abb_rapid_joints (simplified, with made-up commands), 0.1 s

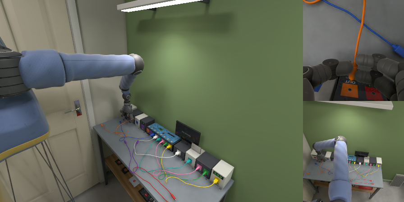R joints 87 2 -127 72 -54 8 75, 819 82 44, 1 0 -100, 2 100 0, 1, tips 0 -12 159, 15 12 160, -15 12 160. Torso joints 891. Base. Camera 37 -882 814, 69 60 -41, 66 -75 1
MoveAbsJ [87.4,1.8,-126.9,71.8,-53.7,7.7,74.7], v10, fine, tool0;
g_MoveTo 1.5;
Set_thumb [0.0,-11.8,158.7];
Set_index [15.2,12.0,160.1];
Set_middle [-15.2,12.3,160.3];
Set_torso [890.6];
Set_base [0.0,0.0,0.0];

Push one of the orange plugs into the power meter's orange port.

MoveAbsJ [87.5,1.8,-126.9,71.9,-53.6,7.6,74.7], v10, fine, tool0;
g_MoveTo 0.0;
Set_thumb [0.0,3.3,148.5];
Set_index [15.2,-0.1,152.9];
Set_middle [-15.2,-0.6,153.2];
